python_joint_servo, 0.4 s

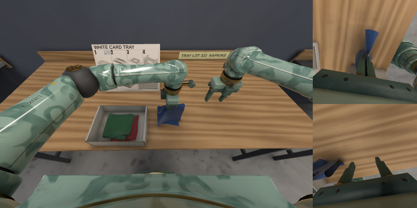R joints 82 57 -81 108 116 -108 85, 459 -285 166, 1 1 -100, -1 -100 -1, 60. L joints 85 1 -90 84 112 -107 28, 432 -63 137, 0 0 -100, -100 -2 0, 2. Torso joints 344. Base. Head 0 54. Camera 137 0 570, 58 0 -81, 0 -100 0
right.servo_j([1.432, 0.999, -1.406, 1.880, 2.029, -1.885, 1.481])
right.gripper.move(0.060)
left.servo_j([1.477, 0.020, -1.570, 1.463, 1.959, -1.875, 0.497])
left.gripper.move(0.002)
torso.move(0.344)
base.move(0.000, 0.000, 0.000)
head.move(0.001, 0.948)

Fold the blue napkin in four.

left.servo_j([1.550, 0.021, -1.552, 1.476, 2.061, -1.918, 0.525])
left.gripper.move(0.004)
